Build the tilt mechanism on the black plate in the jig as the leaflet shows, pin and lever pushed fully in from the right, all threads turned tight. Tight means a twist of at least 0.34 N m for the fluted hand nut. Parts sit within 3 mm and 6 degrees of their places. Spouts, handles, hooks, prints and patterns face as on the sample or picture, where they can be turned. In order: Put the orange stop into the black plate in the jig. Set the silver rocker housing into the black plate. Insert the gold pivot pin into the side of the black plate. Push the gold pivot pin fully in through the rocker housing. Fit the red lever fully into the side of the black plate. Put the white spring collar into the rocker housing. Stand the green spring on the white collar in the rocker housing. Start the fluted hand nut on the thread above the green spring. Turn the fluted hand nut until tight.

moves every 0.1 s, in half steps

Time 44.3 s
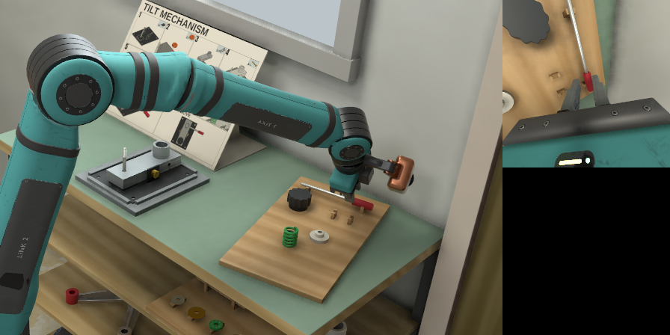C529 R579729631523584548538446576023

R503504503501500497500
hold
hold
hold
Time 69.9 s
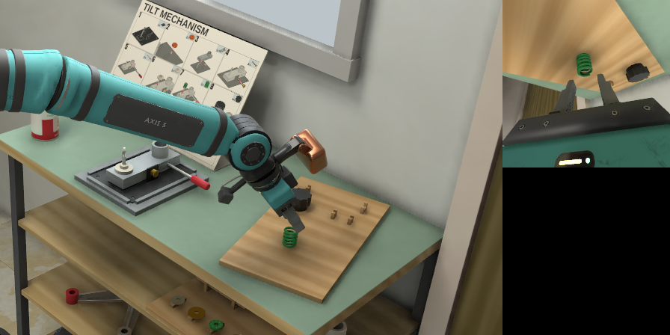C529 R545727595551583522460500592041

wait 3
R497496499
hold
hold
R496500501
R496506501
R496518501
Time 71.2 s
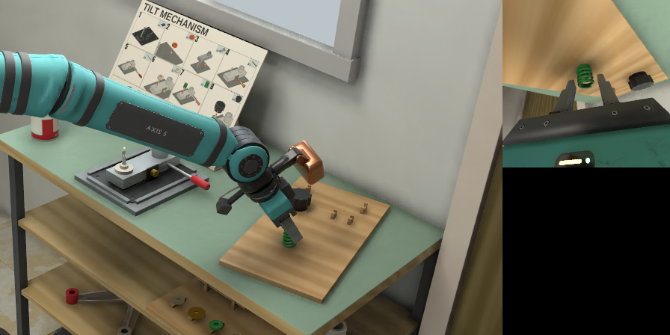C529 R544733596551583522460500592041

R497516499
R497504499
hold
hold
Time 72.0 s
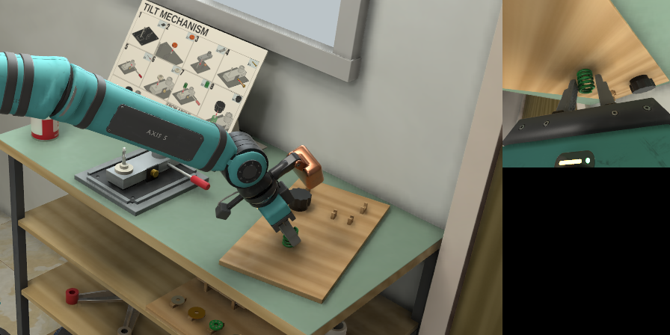C529 R544736596551583523460500592034

R498498501499500498496
hold
R497498499500500500496
hold
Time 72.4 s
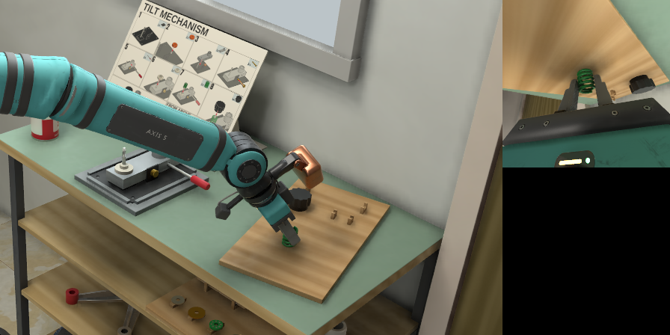C529 R544736596552583523460500592029

R499498498500500500496
R499498498500500500505
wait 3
R497494499
R496488500
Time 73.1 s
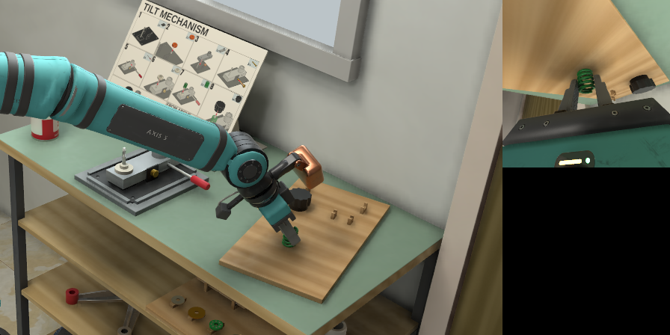C529 R544736596551583523460500592029

R485478506500498500500
R469468514500494500500
R439460531498486501500
R408458545497480503500
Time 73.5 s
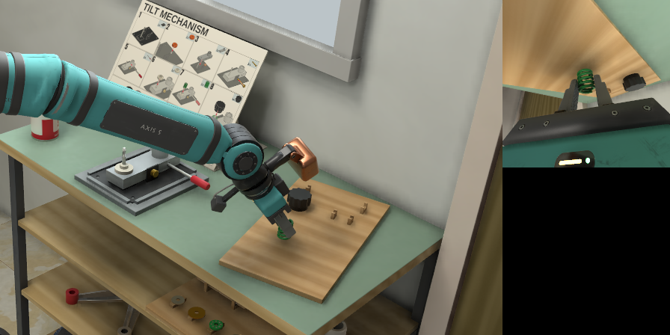C529 R542732597551583524458500591029

R379458558497472503500
R361458568499468503500
R354458571499466503500
R353456573501466504500
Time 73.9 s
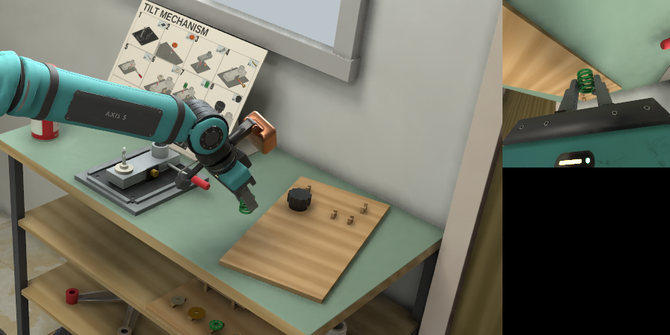C529 R518724609545584530442501582029

R354458572500466504500
R353458573501466504500
R353456573503466501500
R352456571503466501500
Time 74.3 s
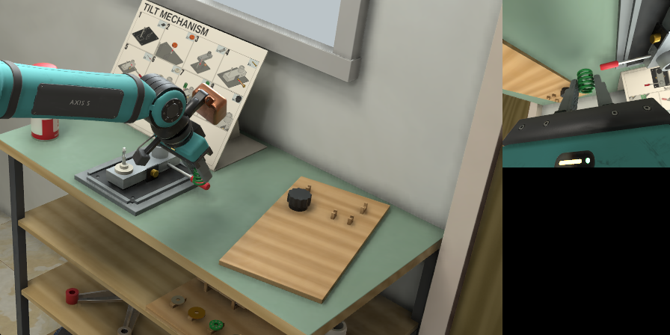C529 R493718621537585538428501569029

R352456571504466500500
R354456571504466500500
R361460568504466500500
R374464563504470499500
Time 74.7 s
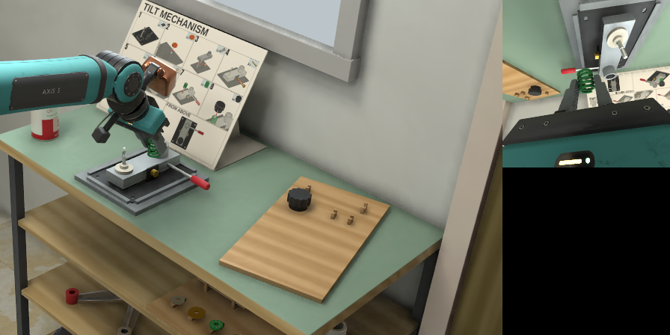C529 R472711632531584545417501556029

R401478548504476500500
R431492533504484500500
R462502517503490501500
R484504508
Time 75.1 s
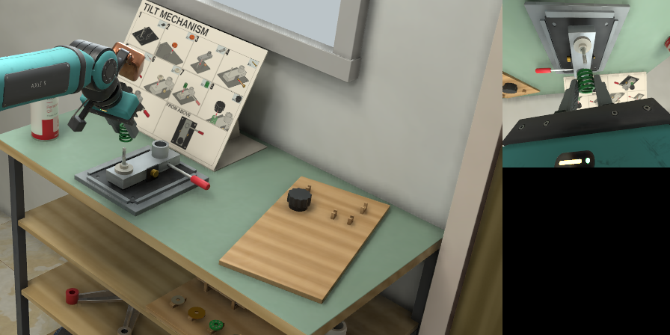C529 R455708640525583551410500543029

R494502502
hold
hold
R499498498
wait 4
R501498497
hold
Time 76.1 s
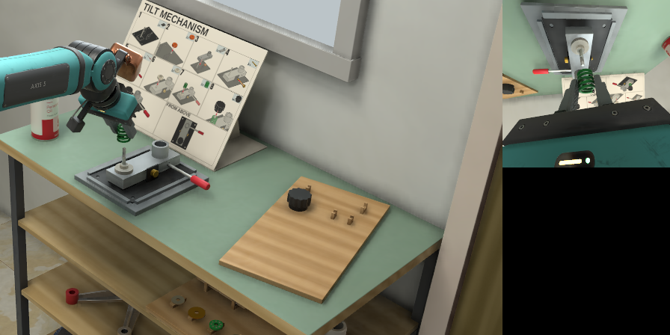C529 R454709641524583551410500543029

hold
hold
R499500498
R499502496498500501500
R500510496
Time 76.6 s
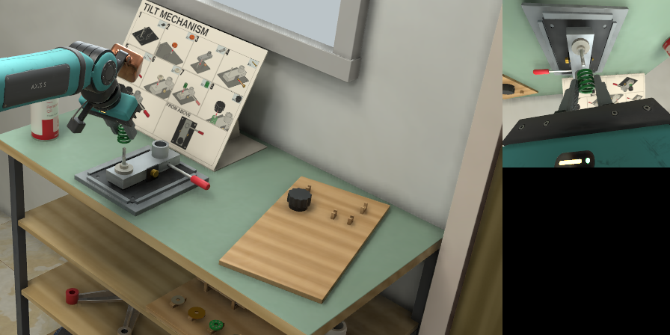C529 R455709641524583550410500543029

R501516497
R499522498
R499522498
R499520498
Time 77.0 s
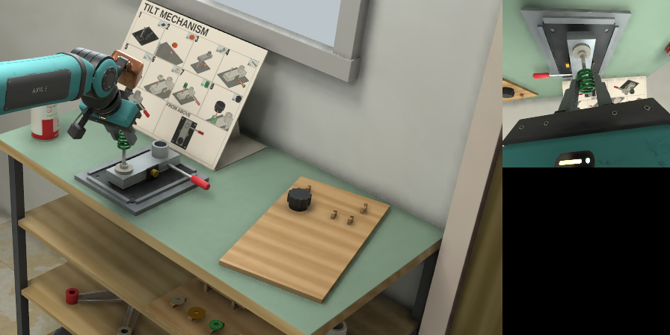C529 R455713640524583550410500543029

R499522498
R499530498
R497540499
R499544498
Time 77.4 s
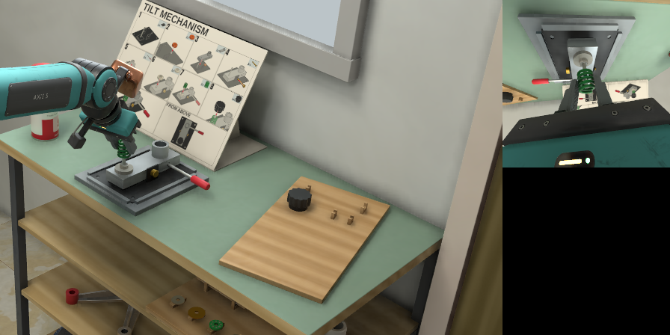C529 R455719640524583550410500543029

R499544498
R499534498
R499520498
R499508498
